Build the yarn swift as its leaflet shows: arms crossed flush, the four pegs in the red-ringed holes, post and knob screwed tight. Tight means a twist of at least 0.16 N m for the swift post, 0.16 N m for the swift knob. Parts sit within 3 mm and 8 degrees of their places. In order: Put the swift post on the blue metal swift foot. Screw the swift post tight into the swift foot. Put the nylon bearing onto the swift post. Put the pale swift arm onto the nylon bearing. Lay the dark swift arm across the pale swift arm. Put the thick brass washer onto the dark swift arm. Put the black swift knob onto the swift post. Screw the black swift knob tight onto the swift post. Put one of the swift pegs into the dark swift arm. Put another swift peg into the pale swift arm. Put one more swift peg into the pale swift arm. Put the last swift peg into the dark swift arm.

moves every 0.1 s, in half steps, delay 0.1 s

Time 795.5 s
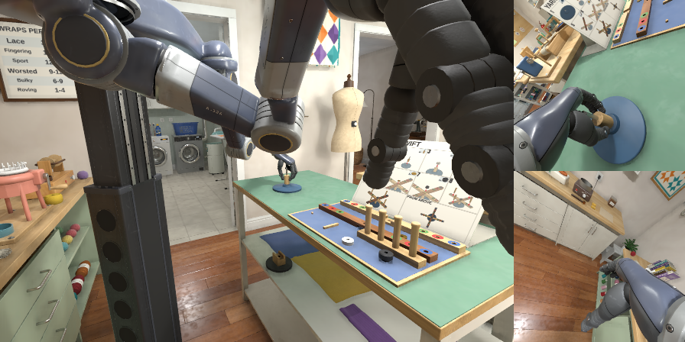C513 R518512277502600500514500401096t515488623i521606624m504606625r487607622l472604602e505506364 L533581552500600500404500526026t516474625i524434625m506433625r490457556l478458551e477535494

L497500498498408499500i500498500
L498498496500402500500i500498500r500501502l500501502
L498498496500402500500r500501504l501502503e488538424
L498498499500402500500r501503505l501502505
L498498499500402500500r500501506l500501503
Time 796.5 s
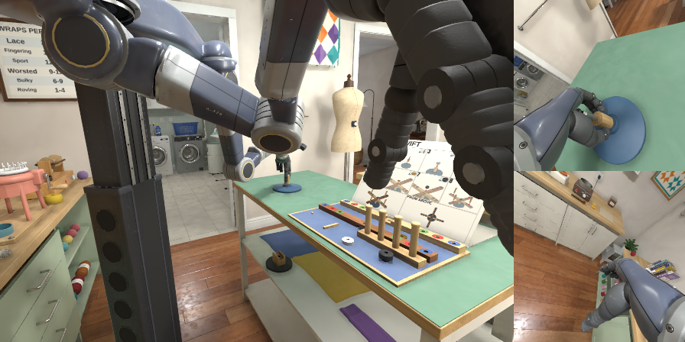C513 R518513276502600500514500401096t515488623i521606624m504606625r487607622l472604602e505506364 L533581552501600500497500400031t515477625i524431625m506430625r490460565l478461557e480548469

L498498499499400502500r500500501e558472540
L498500499499400502500
L498498499499400502500l500500501
L499498497499400502500
L499496497499402502500
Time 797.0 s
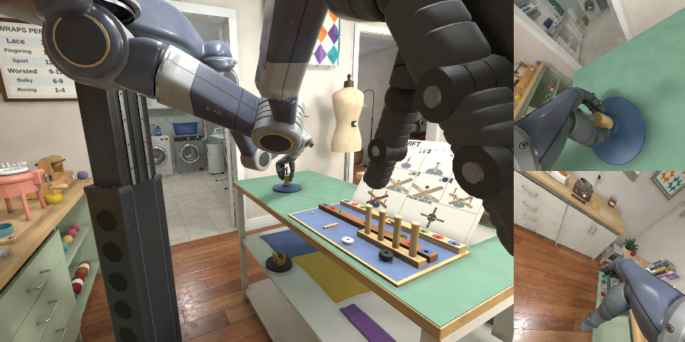C513 R519513277502600500514500401096t515488623i521606624m504606625r487607622l472604602e505506364 L533581553500600500579500439031t515477625i524431625m506430625r490460566l479461559e498537480

L499496497499430502500
hold
L495496497500494500500
hold
L497498498t500498500m500502500
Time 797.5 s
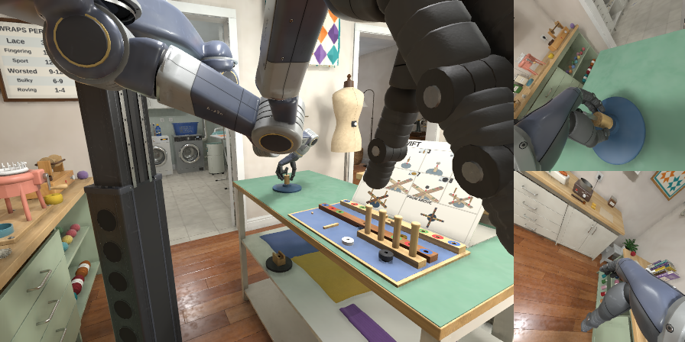C513 R518512276502600500514500401096t515488623i521606624m504606625r487607622l472604602e505506364 L533580552500600500594500467031t515477625i524431625m506430625r490460566l479461559e506530485

L498500499500502500500t500494500i500504501m500505500
L500500500500504500500m500505500
L498498499500506500500t500495500i500505500m500505500
L497498498500510500500t501496499i499502499m500502499
L497498498500524500500t501489497i499504498m500505497r500500498l500500498
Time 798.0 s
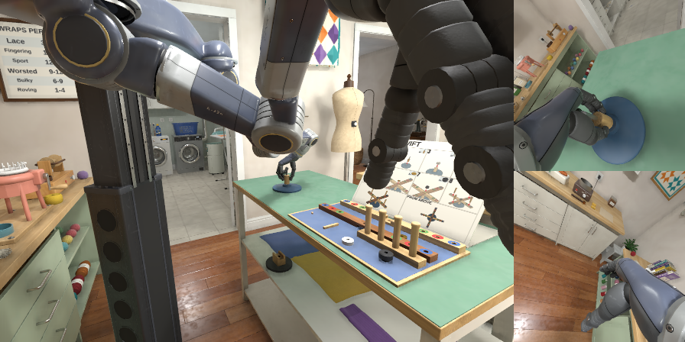C513 R519513276502600500514500401096t515488623i521606624m504606625r487607622l472604602e505506364 L533581552499600500593501462023t515473625i524435625m506435626r490460566l479461559e505531484

L498498499500542500500t501483495i499506498m500507497r500500497
L497498501500566500500t500487496i499505499m500506498l501500497
L496498500501586498500r500500497
L496498500501598498500t500486496i499505499r500500497l501499498
L498498499500602500500t500484495i499506498m500507497l501499498e422542462
